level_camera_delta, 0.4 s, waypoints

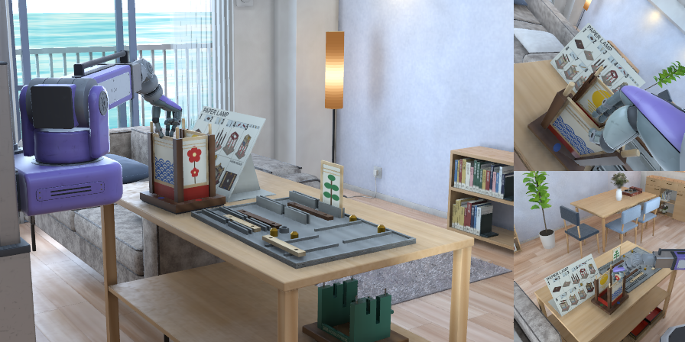R -289 379 2366, -1 100 2, 66 -1 75, 18, tips 15 31 122, 24 64 123, 6 64 123, -8 31 79, -18 33 70. Base. Camera 1399, 0 21 98, 100 1 0

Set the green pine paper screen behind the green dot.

R560452484499503499502t500500500i500501500m500501500r500500500l500500501 B500500500
